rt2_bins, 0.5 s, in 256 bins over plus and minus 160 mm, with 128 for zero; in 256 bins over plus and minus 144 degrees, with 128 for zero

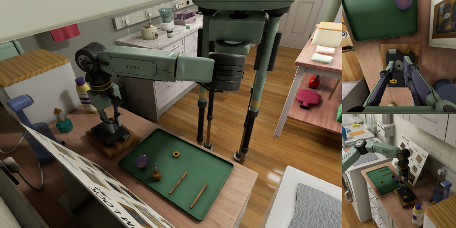R 645 -327 102, 0 1 -100, 92 -38 -1, 22. Base. Camera 1054 85 549, -72 -33 -61, -38 93 -6

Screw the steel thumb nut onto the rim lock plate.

0 125 107 120 128 128 139 217 128 128 128
